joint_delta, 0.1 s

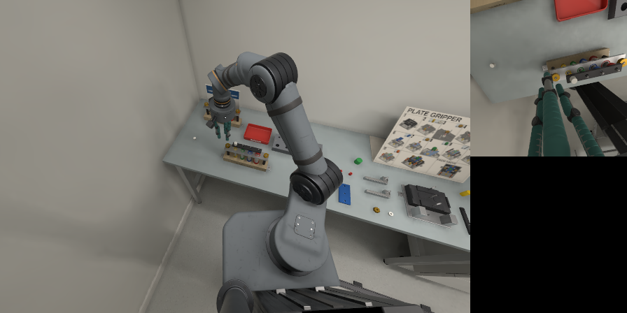R joints 24 -61 40 86 -16 61 10, 547 194 172, 2 2 -100, 17 -98 -2, 32. Torso joints 853. Camera 10 166 823, 54 -2 -84, -5 -100 0

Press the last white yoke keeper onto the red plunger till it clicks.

R448534576390485529513500 T501
